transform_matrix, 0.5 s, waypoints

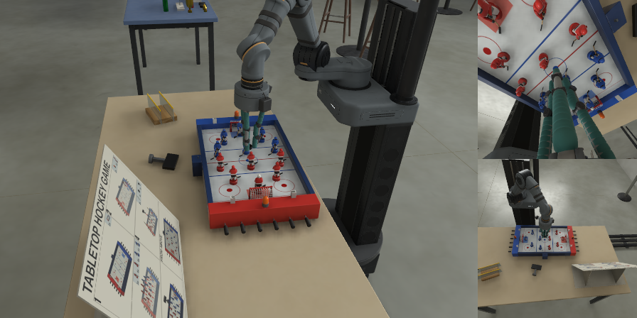R 480 236 96, 1 -2 -100, 100 -3 1, 20. Base. Camera 703 1269 739, -15 -82 -55, -98 17 1
matrix: 0.027 1.000 0.011 0.480 1.000 -0.027 -0.016 0.236 -0.016 0.011 -1.000 0.096; gripper: 0.020
base: 0.000 0.000 0.000

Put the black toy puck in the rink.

matrix: 0.027 1.000 0.009 0.480 1.000 -0.027 -0.011 0.236 -0.010 0.010 -1.000 0.077; gripper: 0.015
